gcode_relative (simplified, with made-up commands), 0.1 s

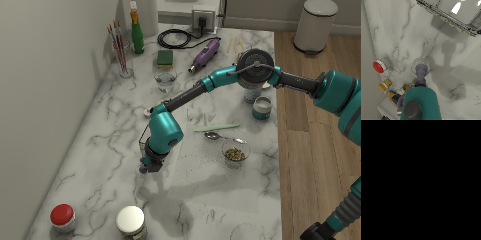R 582 -492 77, 37 -23 -90, -89 20 -42, 0. Camera 795 19 885, -38 -56 -74, -81 58 -2

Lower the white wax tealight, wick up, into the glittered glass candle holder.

G91 G1 X-10.7 Y-8.3 Z15.6 A0.0 B1.0 C0.0 S0.0
